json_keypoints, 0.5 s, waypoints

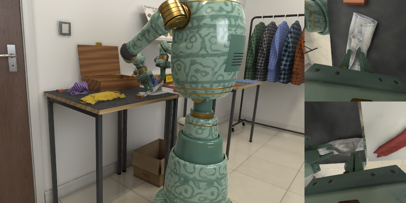R 406 -155 896, -14 18 -97, -1 -98 -18, 2. L 403 -23 826, -38 -14 -92, 93 -3 -38, 26. Base. Camera -597 1108 1094, 64 -74 -22, -75 -66 4
{"right": {"points": [421.9, -176.4, 1013.0, 405.7, -144.5, 897.9, 405.5, -165.9, 894.1]}, "left": {"points": [448.5, -6.2, 936.1, 424.6, -23.4, 817.5, 381.8, -21.9, 834.9]}, "base": [0.0, 0.0, 0.000]}

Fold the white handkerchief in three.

{"right": {"points": [421.9, -176.4, 1012.9, 405.8, -144.0, 898.0, 405.5, -166.5, 893.9]}, "left": {"points": [446.9, -6.5, 933.6, 423.0, -23.8, 815.0, 380.2, -22.3, 832.4]}, "base": [0.0, -0.1, 0.000]}
